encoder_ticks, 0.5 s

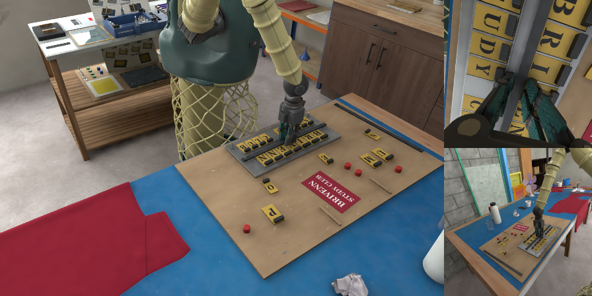R joints 140 25 9 127 -64 -28 -21, 574 -266 44, 0 0 -100, 96 -29 0, 24. Torso joints 604. Base. Camera 1056 -1213 845, -50 58 -64, 76 65 0
3643,2328,2152,3495,1324,1732,1804,24,604,0,0,2048

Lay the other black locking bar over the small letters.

3657,2337,2162,3496,1337,1711,1784,24,604,0,0,2048
